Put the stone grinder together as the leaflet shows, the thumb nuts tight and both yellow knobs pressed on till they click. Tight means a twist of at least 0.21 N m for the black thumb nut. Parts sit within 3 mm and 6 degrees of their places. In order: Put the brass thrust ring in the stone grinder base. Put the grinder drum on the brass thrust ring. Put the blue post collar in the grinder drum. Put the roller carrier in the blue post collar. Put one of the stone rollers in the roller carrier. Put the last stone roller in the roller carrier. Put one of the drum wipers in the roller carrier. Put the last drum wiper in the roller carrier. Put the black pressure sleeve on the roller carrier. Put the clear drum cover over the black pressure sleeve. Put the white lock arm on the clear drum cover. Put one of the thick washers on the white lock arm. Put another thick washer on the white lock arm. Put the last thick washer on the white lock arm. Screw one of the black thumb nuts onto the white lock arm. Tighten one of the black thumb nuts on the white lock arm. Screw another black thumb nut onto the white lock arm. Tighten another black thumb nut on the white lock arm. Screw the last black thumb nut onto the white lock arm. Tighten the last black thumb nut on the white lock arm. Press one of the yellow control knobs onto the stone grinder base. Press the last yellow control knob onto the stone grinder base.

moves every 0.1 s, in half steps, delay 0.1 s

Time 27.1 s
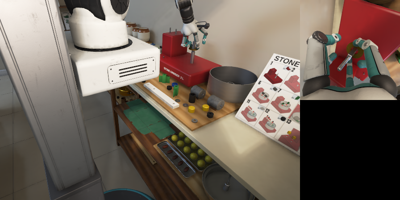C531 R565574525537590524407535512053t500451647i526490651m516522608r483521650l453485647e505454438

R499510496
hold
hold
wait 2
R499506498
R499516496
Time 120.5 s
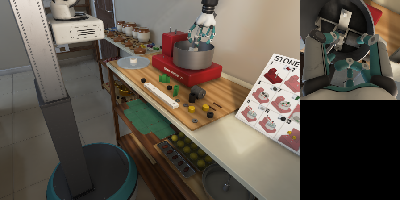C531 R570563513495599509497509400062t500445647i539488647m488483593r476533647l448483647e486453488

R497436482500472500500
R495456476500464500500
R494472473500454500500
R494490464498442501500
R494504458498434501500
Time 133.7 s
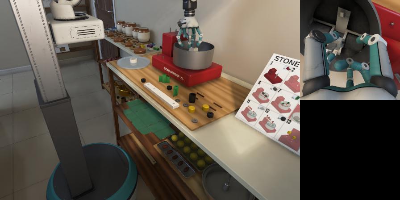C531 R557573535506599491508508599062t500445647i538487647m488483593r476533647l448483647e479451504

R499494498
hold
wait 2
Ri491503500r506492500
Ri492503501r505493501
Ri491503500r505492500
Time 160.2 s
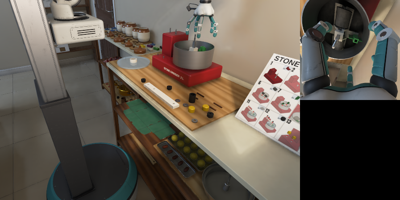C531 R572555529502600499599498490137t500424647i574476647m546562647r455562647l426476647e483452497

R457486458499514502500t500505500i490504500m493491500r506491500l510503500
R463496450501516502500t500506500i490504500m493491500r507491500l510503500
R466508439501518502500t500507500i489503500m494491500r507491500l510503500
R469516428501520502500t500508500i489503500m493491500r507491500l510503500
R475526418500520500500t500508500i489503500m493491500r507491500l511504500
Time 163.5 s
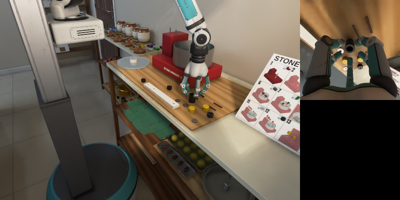C531 R553608449500600500562500421050t500467647i531490646m519526646r481527647l468490646e493462459

R496522499
R498510501
hold
hold
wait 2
Rt500502500i499500500m499499500r501499500l501500500
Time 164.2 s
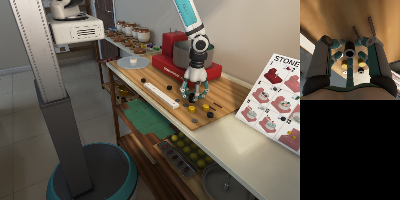C531 R553613449500600500562500421050t500467647i531490646m519526646r481527647l468490646e495466459

Rt500506500i496501500m497496500r503496500l505501500
Rt500509500i492503500m495494500r505493500l508503500
Rt500511500i490503500m494492500r506491500l510503500
Rt500506500i490503500r503496500l510503500
Rt500505500i495502500m497496500r503495500l505502500
Rt500502499i499500499m499499499r502498499l501501499
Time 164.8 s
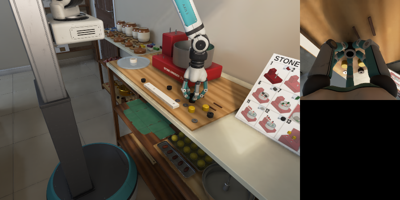C531 R553613449500600500562500421030t500478647i522493647m514519647r486519647l478493647e495466459

Rt500508496i491503495m494492495r507490495l509503495
Rt500514493i482506490m489485490r512484489l518506490
Rt500517491i478507487m486481487r514480486l522507487
Rt500517491r514480486l521507487
Ri479506487r514480486
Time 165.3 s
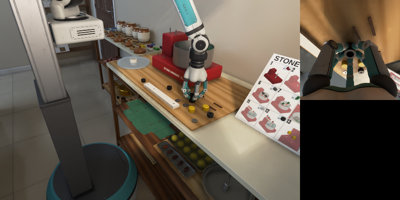C531 R553613449500600500562500421026t500480646i520494646m512517646r487518646l481493646e495466459

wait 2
R498476501
R497452505500498500500
R497436513500496500500
R496430524500494500500
R498424538500492500500
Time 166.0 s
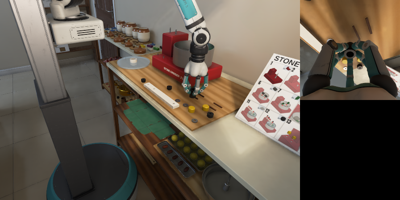C531 R552605450500600500563500422026t500480646i520494646m512517646r487518646l481493646e492460460

R500420552500490500500
R499418565500490500500
R497418571500492500500
R499422577500492500500
R498426582501492502500
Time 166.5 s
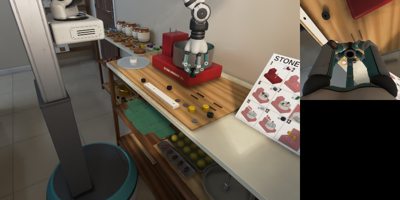C531 R553584465501600499569499428026t500480646i520494646m512517646r487518646l481493646e483446468

R499430584502492501500
R501432585502490499500
R500434587500490500500
R500434589500492500500
R502436589501492502500
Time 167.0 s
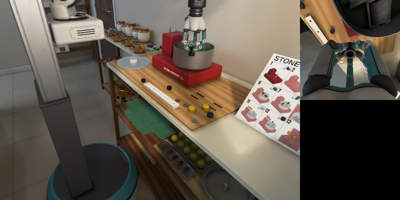C531 R553565488501600500575499434026t500480646i520494646m512517646r487518646l481493646e474438479

R504438586501492502500
R507440585502492499500t500516490i479505487r514480485l520508487
R511444584502492499500
R514456573500492500500
R519470559500494500500
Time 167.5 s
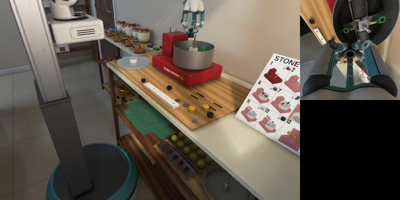C531 R554549512501600500580499440026t500480646i520494646m512517646r488518646l481494646e469435487

R527486544502494501500
R534500532502494501500
R531510520
R522512512499498498500
R510506506
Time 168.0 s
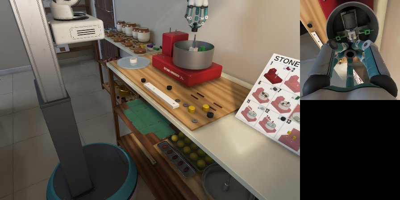C531 R562546524500600500583500444026t500480646i520494646m513517646r488518646l481494646e474441492

hold
R498496499502500499500
hold
hold
hold
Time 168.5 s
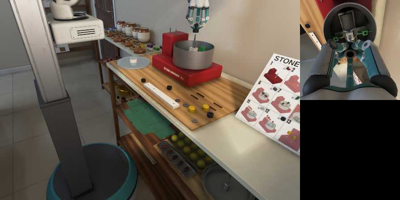C531 R563547525500600500583500444026t500480646i520494646m513517646r488518646l481494646e475442493

hold
R499514496
R498532494
R499544496
R499544498
R498536499t500516491r513479485l519507488
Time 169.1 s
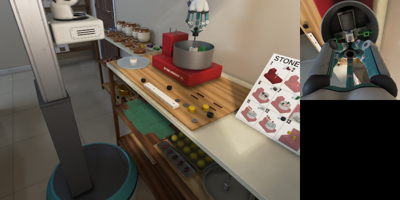C531 R563553524500600500583500444026t500480646i520494646m513517646r488518646l481494646e477444494

R497528497
R497522497
R498522499
R498528499
R498534499
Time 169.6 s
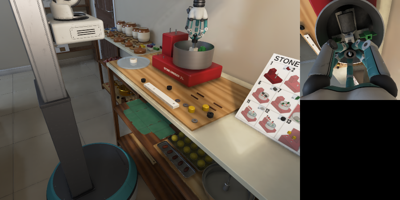C531 R563561524500600500583500444026t500480646i520494646m512517646r487517646l481494646e480448494

R499530498
R499520498
R498510499
hold
hold
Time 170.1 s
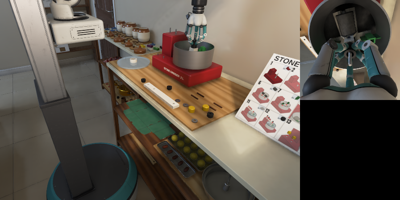C531 R563568524500600500583500444026t500480646i520494646m512517646r487517646l481493646e482451495

Rt500508496i489503494m493491494r507489494l510504495
Rt500499500i499500500m500499500r500499500l501500500
Ri501500500m500501500r500501500l499500500
hold
Rt500500499i500500499m500500499r500500499l500500499
Rt500499500i501500500m501501500r499500500l499500500
Rt500495500i504498500m503504500r497503500l496499500
Rt500493500i506498500m504506500r496505500l493498500
Rt500495500m503504500r497504500l495498500
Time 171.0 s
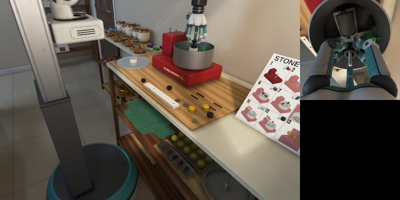C531 R563569524500600500583500444033t500476646i523493646m514520646r485520647l478493646e482451495

Rr499502500
Ri501500501m500500501l499500501
hold
hold
R499474496t500495500i504499500m502503500r498503500l496499500
R496450495t500492500i507497500m505506500r496506500l493498500
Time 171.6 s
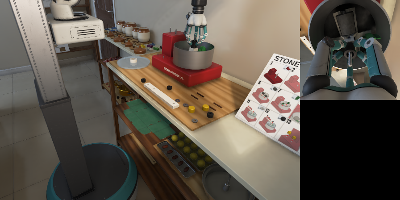C531 R563568524500600500583500444042t500471646i528491647m517523647r483523646l472491647e482451495

R487428491500498500500t500490500i510496500m506509500r494509500l490497500
R478420488500494500500t500490500i510496500m506509500r494509500l490497500
R470428481500494500500i507498500
R463448479500492500500
R457470487499490502500l498499500
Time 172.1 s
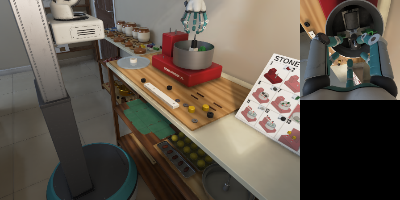C531 R558550521501600500585499447068t500458646i540487647m524534647r476534646l460487647e474440492

R452486499499490502500
R440502517500488500500
R426516531500484500500
R415526545500484500500
R413534554500482500500
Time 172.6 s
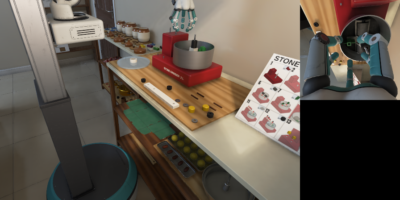C531 R542550525501600500591499458069t500457646i540487647m525535647r475535646l459487647e464433491

R412538558501482502500
R414540557501482502500
R416542557500482500500
R417544559500484500500
R417544561502484501500
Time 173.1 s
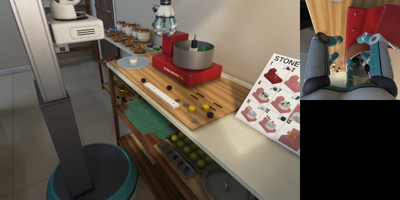C531 R519561541501600499596499474070t500457646i541487647m525535647r475535646l459487647e457430498

R419544560502484501500
R421546560501482502500
R421548560500482500500
R421548560502484499500
R421550558502484501500
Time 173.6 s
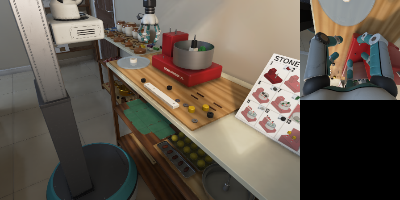C531 R497575558501600499599499489070t500457646i541487647m525535647r475535646l459487647e453433509

R425552557502482501500
R426554556502482501500
R430556553502482499500
R434558548500484500500
R446556538501486502500
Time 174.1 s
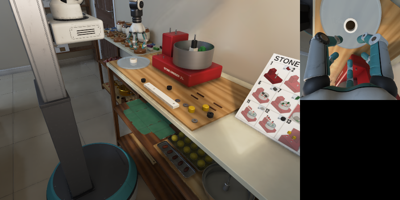C531 R477590574501600499600499505070t500457646i541487647m525535647r475535646l459487647e449441524

R462552527502488501500
R477540515502490501500
R489526505502494499500
R496512499
hold
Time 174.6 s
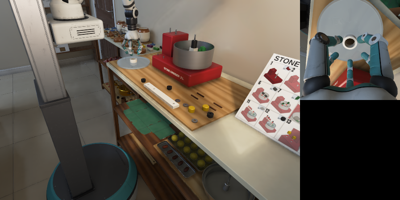C531 R470601579500600500599500514070t500457646i541487647m525535647r475535646l459487647e447449534

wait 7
R501498498
hold
hold
R499498496
hold
R499502496
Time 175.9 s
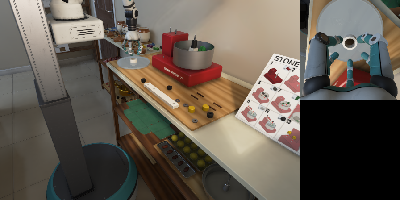C531 R470601579500600500599500514070t500457646i541487647m525535647r475535646l459487647e447450534

R499518496501498502500
R499536496
R499546498
R499544498
R499534496
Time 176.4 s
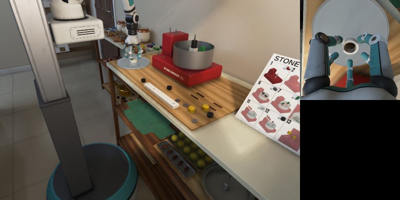C531 R470610579499600500599501515070t500457646i541487647m525535647r475535646l459487647e449455537

R499522496
hold
hold
R499498498
hold
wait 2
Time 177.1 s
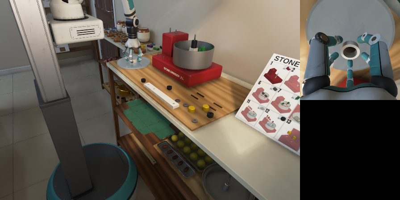C531 R470614579499600500599501515070t500457646i541487647m525535647r475535646l459487647e450459540

Rt500503500i496501500m498497500r502497500l504501500
Rt500506500i493502500m496494500r504494500l507502500
Rt500509500i490503500m494491500r506492500l510503500
Rt500510500i493502500m494491500r506491500l510504500
Rt500504500i495502500m497495500r503496500l505502500
Rt500504501i495502500m498497500r503496500l504501500
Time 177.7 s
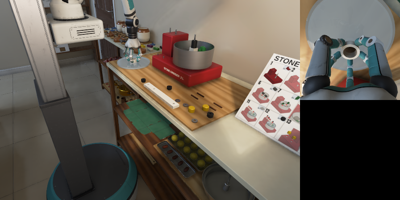C531 R470614579499600500599501515049t500467646i532489647m519526647r481526647l469490647e450459540

Rt500505498i491503497m495493497r504494497l507502497
Rt500515493i479507489m487482489r513483490l521507490
Rt500522488i468510481m480473481r519474482l531510482
Rt500520490i471509483m482475483r518476484l528509484
Rt500521489i469509482m481474482r519474482l530510482
Rt500522489i468509481m480473481r520474481l531510481
Rt500522488i467510480m480472480
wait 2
R499476496500502500500t500523488r520473480l531511480
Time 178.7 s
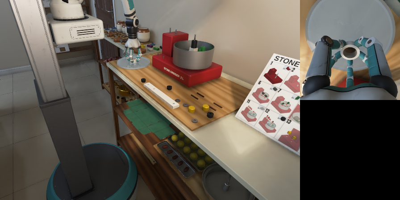C531 R470614579499600500599501515044t500470645i529491646m518524646r482525646l472491646e450459540

R499450496500504500500
R501422498500508500500m480472479
R503404495500510500500
R507396494500512500500
R510400491500512500500
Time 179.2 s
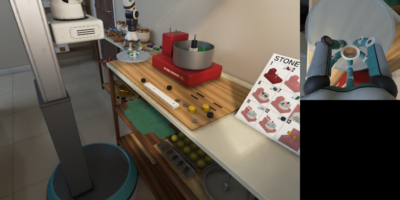C531 R470599579500600500600500510044t500470645i530491646m518524646r482525646l472491646e447448533

R512408490500512500500
R516412489500512500500
R519414486500514500500i466509479
R522414483500514500500
R526418482498512501500
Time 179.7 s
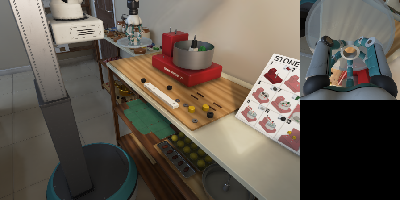C531 R474575577500600501600500498044t500470645i529491646m518524646r482525646l472491646e442434519

R529424479498512501500
R533432478500512500500
R537438475500512500500
R539446475500512500500
R540450472500512500500
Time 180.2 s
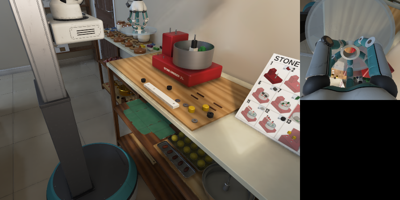C531 R483556572499600500599501486044t500470645i529491646m518524646r483525646l472491646e439426507

R545454469500512500500
R551458467500510500500
R555466466499510498500
R556472463498512499500
R558478461498512501500
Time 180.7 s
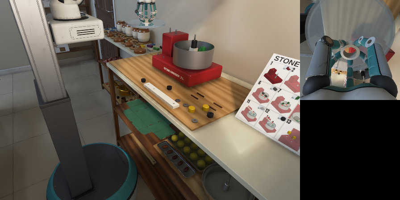C531 R496545564500600501597501476044t500470645i529491646m518524646r483525646l472491646e440424500

R561484460500510500500
R567488456500510500500
R572494453500510500500
R581500448499512498500
R588504442499512498500
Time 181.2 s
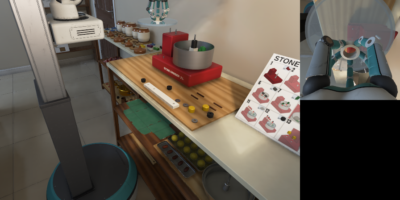C531 R513541554499600500594501466044t500470645i529491646m518524646r483525646l472491646e447425498

R591506441499512498500
R591506441500512500500
R591508441500512500500
R591508441499512498500
R589510442499512498500
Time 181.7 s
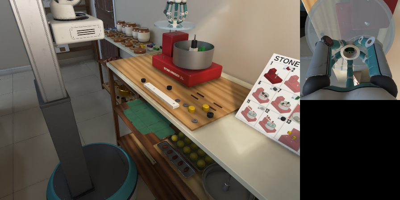C531 R538543539499600500590501456044t500470645i529491646m518524646r483525646l472491646e460432496

R586510445499512498500
R574510452499512498500
R559510460501510498500i466508479m479472479l531511481
R540510472
R522508483499504498500
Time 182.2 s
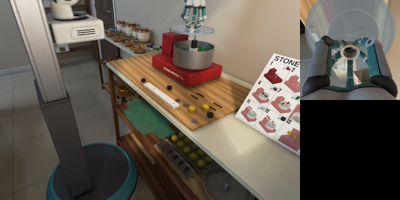C531 R560547526499600500584501446044t500470645i529491646m518524646r483525646l472491646e474441493

R508504492
hold
hold
hold
hold
hold
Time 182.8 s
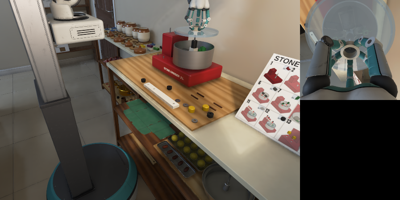C531 R563548524500600500583500445044t500470645i529491646m518524646r483525646l472491646e476443493

hold
hold
hold
R498496501
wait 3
R498512499
R498528499
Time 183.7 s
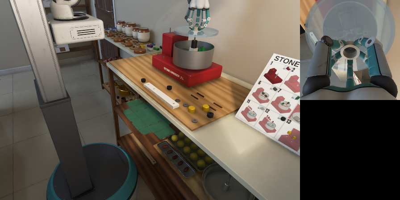C531 R563548524500600500583500445044t500470645i529491646m518524646r483525646l472491646e476443493

R498540499
R498542499
R498534499
R498526499
R498524499
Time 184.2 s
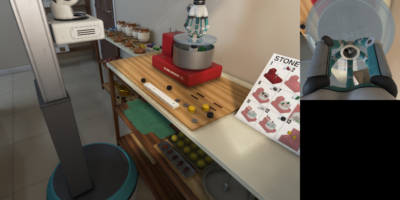C531 R563559524500600500583500445044t500470645i529491646m518524646r483525646l472491646e479446494

R498526499
R499528498
R499528496
R499524496
R498520499
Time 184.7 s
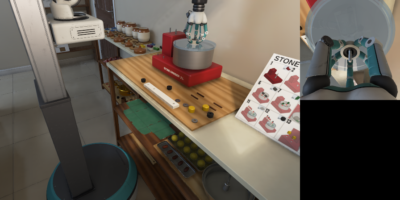C531 R563567524500600500583500445044t500470645i529491646m518524646r483525646l472491646e481450495

R498510499
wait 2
R498500499t500512495i481504492m488485492r511485492l516506493
Rt500499500i499500500m500499500r500499500l501500500
Ri501500500m500501500r500501500l499500500
hold
Rt500500499m500500499r500500499
Rt500499500i500500499l499500500
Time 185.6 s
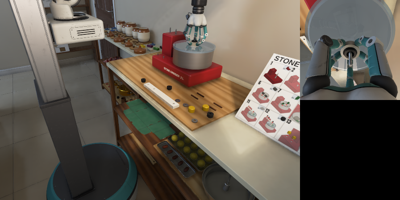C531 R563569524500600500583500445049t500467646i532490646m519526646r481527646l470491646e482451495

Rt500496500i503499500m502503500r498503500l497499500
Rt500496500i504498500m502503500l496499500
Rt500498500r498503500l497499500
R499498498m502502500r498502500l497499500
Rt500499500m501502500
Rt500499501r499501501l498499500
hold
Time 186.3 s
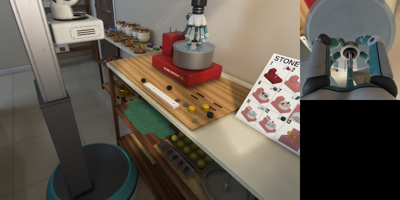C531 R563569524500600500583500445058t500463646i536488646m522530646r478530646l465489646e482451495

hold
R498484499t500499500
R498470499
R498464499
R497466497
R499470498
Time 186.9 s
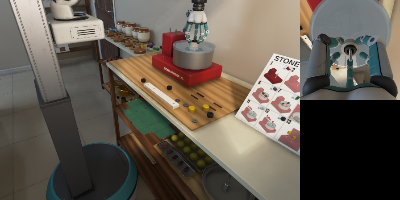C531 R563564524500600500583500445060t500462646i536488646m522530646r478531647l464488646e481449495

R498480499
R498490499
hold
hold
hold
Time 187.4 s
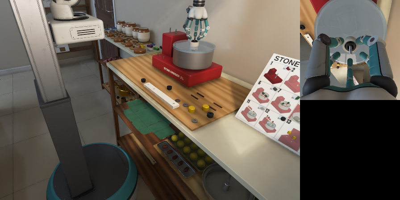C531 R563560524500600500583500445060t500462646i536488646m522530646r478531647l464488646e479447494

Rt500498501i504499502m502502501r498502501l496499502
Rt500485504i520494504m509512504r491512503l482494504
Rt500467504i552483498m519526504r482525503l457486501
Rt500458501i560481489m526536500r474536500l436479487
Rt500466497i548484484r480528497l449483484
Rt500480496i526492487m513518496r486519496l472491486
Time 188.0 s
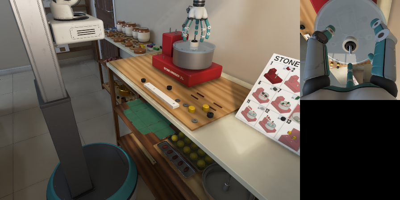C531 R563560524500600500583500445135t500423651i589471645m544561650r456561650l411471645e479447494

Rt500490497i513496491m506508497r494508497l488496491
Ri510497492l490497492
Rt500499499
R490498488500496500500t500505500m498498500r502498500
R478498473500490500500t500509500m496495500r504495500
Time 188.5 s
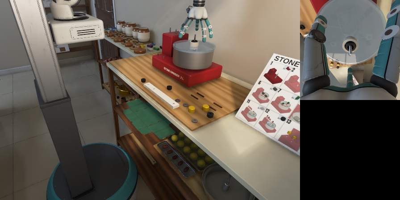C531 R563560524500600500584500445158t500409647i612464630m553572647r448572647l388464630e479447494

R461498451500484500500t500510500m494492500r505492500
R443500431501476502500t500510500m494492500r506492500
R434504419500472500500t500508500m494492500r506492500
R431508416500468500500t500506500m494492500r506492500
R433510417500468500500t500505499m494492499r506491499
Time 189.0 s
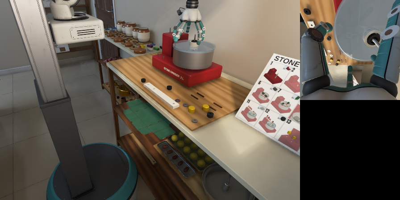C531 R550561508500600500593500463134t500425647i613464629m544561647r456561647l388464630e472438488

R436512420499468502500t500506499m494492499r506491499
R439516424499470502500t500507500m494491500r506491500
R440520428500470500500t500507500m494491500r506491500
R444524433500470500500t500508500m493491500r507491500
R447528438498470501500t500508500m493491500r507491500
